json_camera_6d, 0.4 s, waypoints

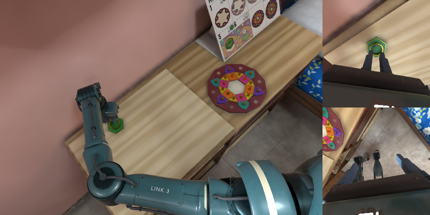R 592 -77 653, 11 44 89, 99 -10 -8, 110. L -205 50 869, 12 42 90, 99 -2 -12, 20. Base. Camera 1668, -11 -44 -89
{"right": {"position": [0.592, -0.077, 0.653], "rotation": [-0.054, -0.895, 0.444, 0.992, -0.097, -0.075], "gripper": 0.110}, "left": {"position": [-0.205, 0.050, 0.869], "rotation": [0.030, -0.906, 0.422, 0.992, -0.024, -0.121], "gripper": 0.020}, "base": [0.000, 0.000, 0.000]}

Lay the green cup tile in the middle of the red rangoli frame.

{"right": {"position": [0.592, -0.077, 0.653], "rotation": [-0.054, -0.895, 0.444, 0.992, -0.097, -0.075], "gripper": 0.110}, "left": {"position": [-0.205, 0.051, 0.872], "rotation": [0.030, -0.906, 0.422, 0.993, -0.023, -0.118], "gripper": 0.020}, "base": [0.000, 0.000, 0.000]}
